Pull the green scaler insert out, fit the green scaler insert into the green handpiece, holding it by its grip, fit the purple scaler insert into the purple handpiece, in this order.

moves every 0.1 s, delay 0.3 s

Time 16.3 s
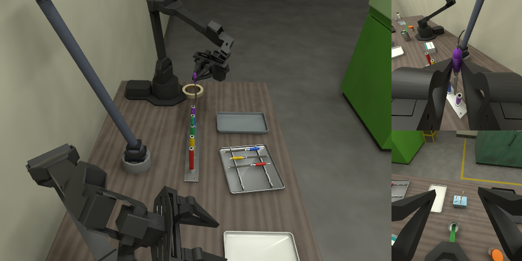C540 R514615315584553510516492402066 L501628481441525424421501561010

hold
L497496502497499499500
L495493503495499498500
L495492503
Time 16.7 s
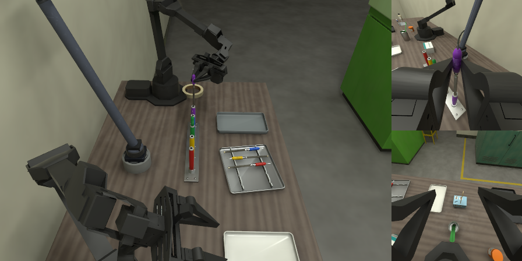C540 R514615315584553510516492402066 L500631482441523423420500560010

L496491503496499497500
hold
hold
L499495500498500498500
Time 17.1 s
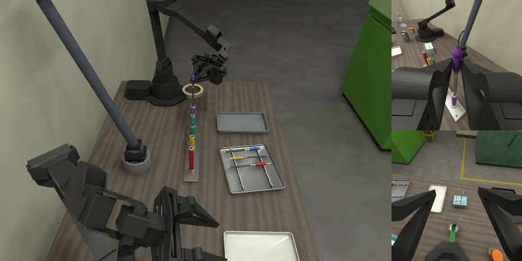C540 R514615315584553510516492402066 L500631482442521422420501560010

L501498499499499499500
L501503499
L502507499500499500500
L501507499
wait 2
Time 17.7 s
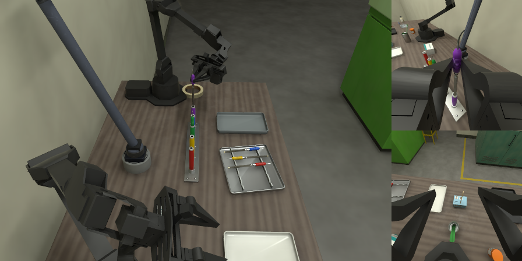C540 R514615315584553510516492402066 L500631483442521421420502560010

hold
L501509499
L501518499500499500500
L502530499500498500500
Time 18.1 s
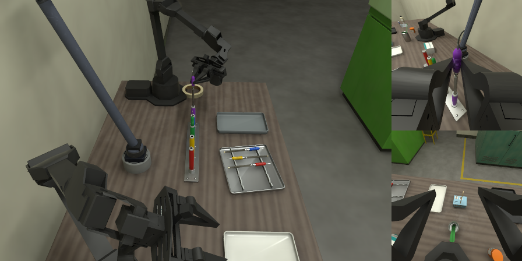C540 R514615315584553510516492402066 L500633483442522421420502559010

L502540499
L503547498500498500500
L503548498501498500500
L503542498
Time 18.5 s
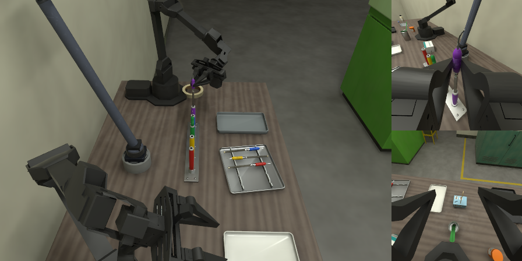C540 R514615315584553510516492402066 L500637482443522421419502559010

L501532499
L500523500502499501500
L499518500
L498517501503500501500
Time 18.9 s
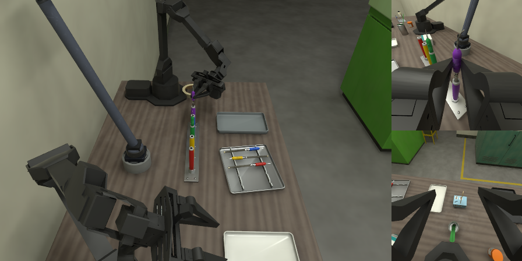C540 R514615315584553510516492402066 L501651482444522420418502558010

L498518502504501501500
L497517503
L497515503
hold
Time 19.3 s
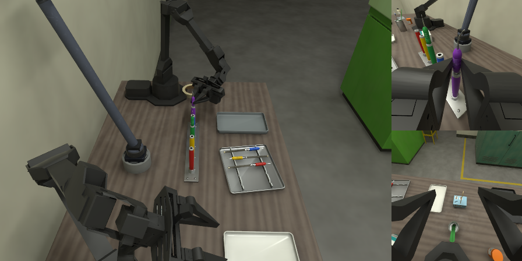C540 R514615315584553510516492402066 L501656482445522420418502557010

hold
L499503501501500499500
L501495499499500498500
L501491499498500497500
L502488498497500496500
hold
hold
L501491499498500497500
L500494499499500498519
L500495499
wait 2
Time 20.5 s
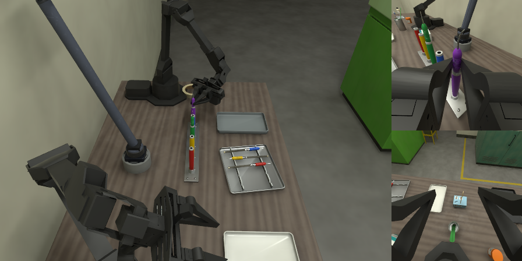C540 R514615315584553510516492402066 L501657482444523420418501557010

L501493500
L505484505498500497500
L510472511497500496500
L515456518
L517443522497501495500
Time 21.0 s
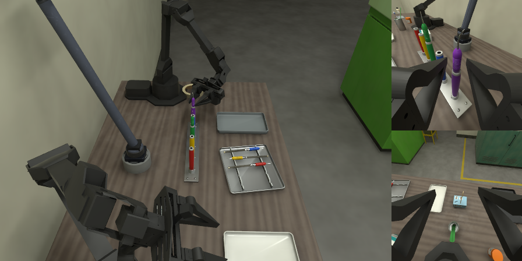C540 R514615315584553510516492402066 L501657482444523420418501557029

L515436523497502495500
L512435523
L509443519
L506454515498501495500
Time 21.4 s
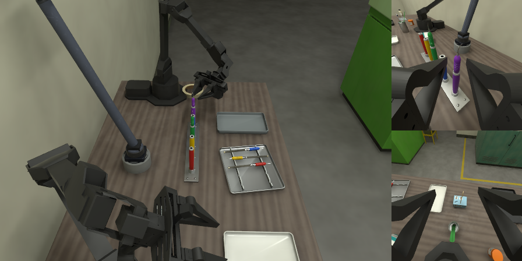C540 R514615315584553510516492402066 L504649486444522420418501557029

L503468510
hold
hold
hold
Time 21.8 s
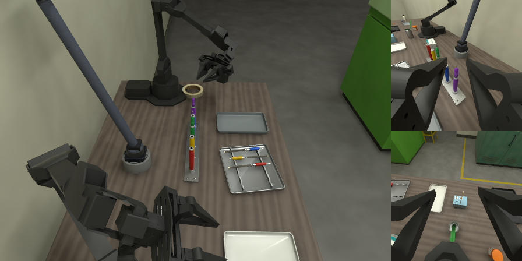C540 R514615315584553510516492402066 L508634492443521421419502559029

hold
hold
hold
hold
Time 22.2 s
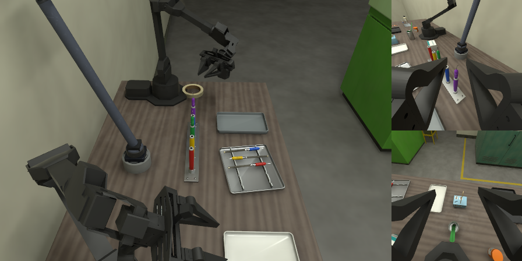C540 R514615315584553510516492402066 L508631493443522421419503559029

hold
hold
hold
hold
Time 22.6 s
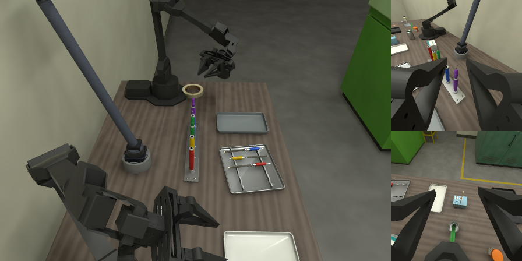C540 R514615315584553510516492402066 L508631493443522421419503559029

hold
hold
hold
hold
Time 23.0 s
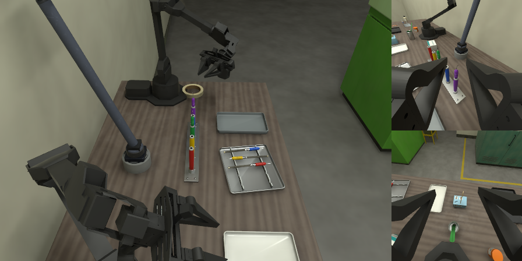C540 R514615315584553510516492402066 L508631493443522421419503559029

done
